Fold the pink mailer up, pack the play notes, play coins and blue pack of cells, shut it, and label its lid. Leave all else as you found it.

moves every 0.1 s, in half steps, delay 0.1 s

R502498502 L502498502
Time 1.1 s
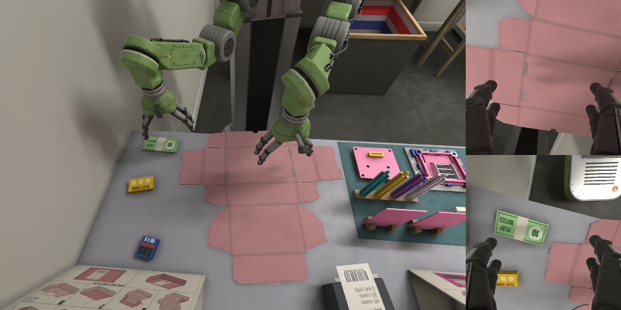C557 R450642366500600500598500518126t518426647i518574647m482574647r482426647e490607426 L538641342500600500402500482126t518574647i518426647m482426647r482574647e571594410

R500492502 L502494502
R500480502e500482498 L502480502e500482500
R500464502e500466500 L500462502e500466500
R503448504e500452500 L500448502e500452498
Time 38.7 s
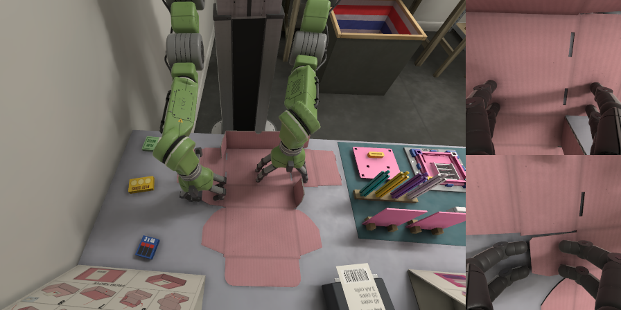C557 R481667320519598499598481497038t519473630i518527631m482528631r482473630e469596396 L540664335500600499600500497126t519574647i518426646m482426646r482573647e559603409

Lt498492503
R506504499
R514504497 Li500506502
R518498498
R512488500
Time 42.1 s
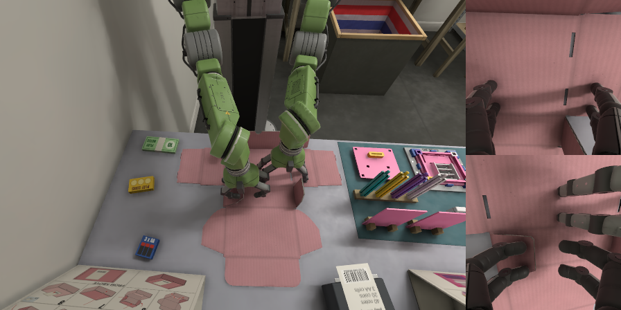C557 R512660319519598499598481497040t518472630i518527631m482528631r482472630e482593393 L540664335500600499600500497126t518574647i518426646m482426647r482574646e559604409

R473470499t500501500
R457460498 Lt499494502
R445466501 Lr500498501
R449482500503500505500t500505500i500495500m500495500r500505500 Lr500498502
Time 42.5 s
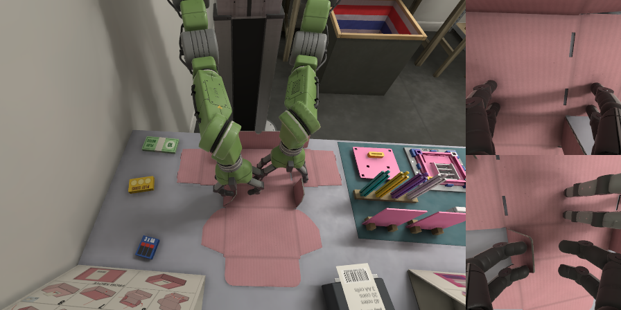C557 R506654319519598499598481497039t518472630i518527631m482528631r482472630e480593394 L540664335500600499600500497126t518574646i518426646m482426647r482574646e559604409

R462504495505500517500
R478518492509498525500i500495500m500495500 Li500504503
R484524493509498527500t500502500i500495500m500495500r500505500 Lt499493503
R487518495509500523500t500502500i500495500m500495500 L506508509
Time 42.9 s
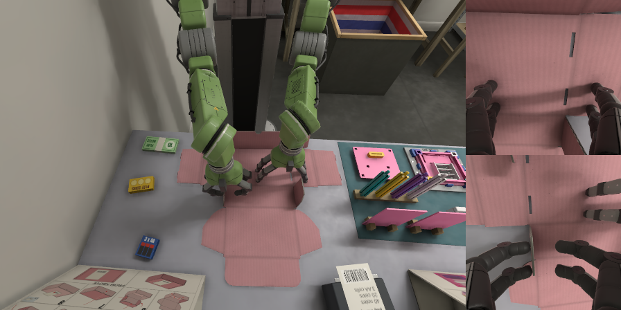C557 R498655318508600503600492497029t518477630i518522631m482523631r482477630e479591392 L540664335500600499600500497126t518574646i518426647m482426647r482574647e559604409

R489510496507500513500t500502500i500495500m500495500r500505500 L507476517
R493502497505500503500t500503500i500495500m500495500r500505500 L511462522502500500500t500494500i500507500m500506500r500495499
R495498503504500499500t500504500i500495500m500495500r500505500 L511466524502500500500t501493499i500510499m500510500r500490499
R495496507506500499500t500504500i500495500m500495500r500505500 L511484526504500499500t501494498m500510499
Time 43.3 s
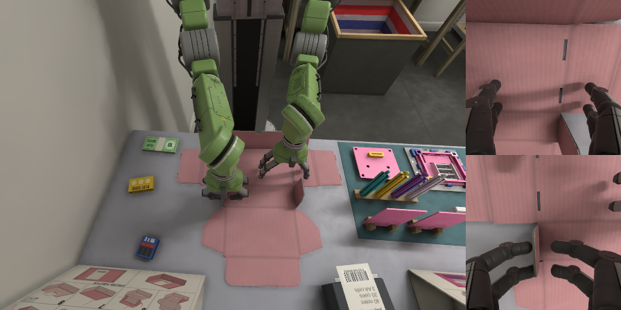C557 R496657317500600508600500497021t518480631i518516631m482517631r482483630e481588388 L541659337500600500600500497119t518567648i518432649m482431648r482569648e560604412

R495496507506500501500t500504500i500495500m500495500r500505500 L511492522506500501500t501493499i500507498m500510499r500491499
R496498503506500501500t500504500i500495500m500495500r500505500 L512494520506500501500t500494499i500508499m500510499r500490499
R496502501t500504500i500495500m500495500r500505500 L512496518506500501500t500494499i500510499m500511499r500489499
R496500499504500499500t500504500i500495500m500495500r500505500 L512496518506500499500t500494500i500511500m500512500r500489500
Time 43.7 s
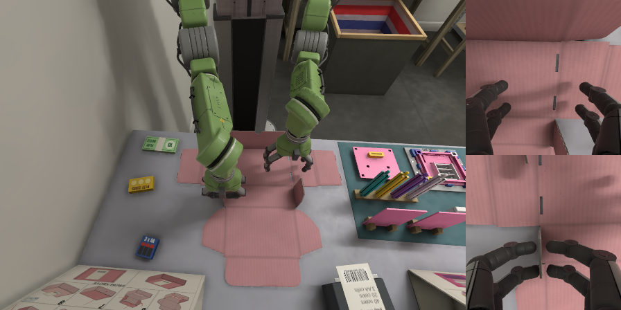C557 R495657318500599512600500497010t518485631i518511631m482511631r482488631e481586386 L543658342500600504600500497099t519558647i518443647m482444646r482556647e561605414

R495500503506500499500t500504500i500495500m500495500r500505500 L512496520t500493500i500512500m500513497r500487497
R495498503506500499500t500505500i500496500m500495500r500505500 L510494520504500499500t500493500i500512495m500513492r500487493
R495498505506500501500t500505500i500499500m500500499r500500499 L510494520506500499500t500492500i500512490m500513486r500487488
Rt500502500i500500499m500500499r500499499 L509496516t500492498i500512485m500512487r500488487
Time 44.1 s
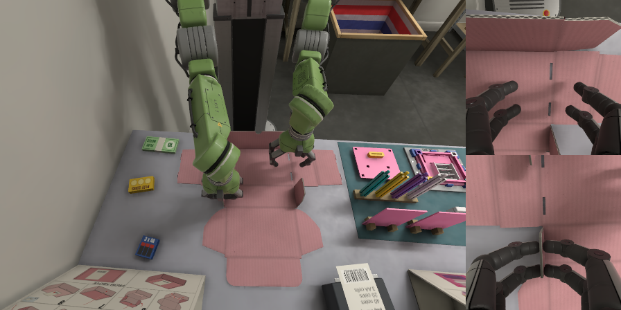C557 R494657318501599516600500497001t518490631i518507632m482507632r482491631e480584384 L546657345500600507600500497075t518549647i518459644m482461641r482539642e562605416

R498500502t500506495i500488492m500488492r500511493 Lt500491494i500511488m500510492r500489491
Rt500512491i500478484m500478485r500521486 Lt500491490i500510493m500509497r500490495
Rt500516486i500473477m500473478r500527479 Lt500490488i500509498m500504500r500494499
Rt501516488i500474478m500474479r500526480 Lt500489490i500505500m500504500r500496500
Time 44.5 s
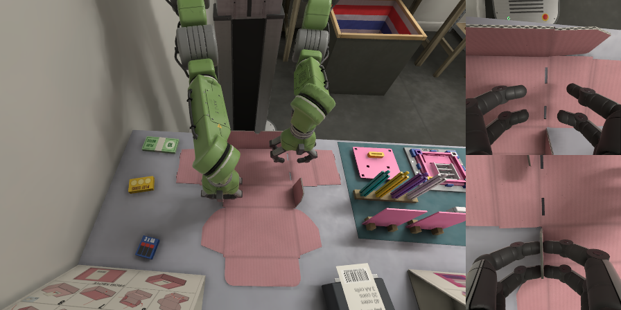C557 R493657318500599517600500497000t518492630i518506631m482506630r482492630e480583383 L547656347501600508600500497049t518537639i518472631m482474631r482526631e562605417

Lt500491494i500503500
Lt500492497
R499496506 L501498504t500502501i500506498m500506498r500494498
R500496508 Lt500498500i500501500m500501500r500499500
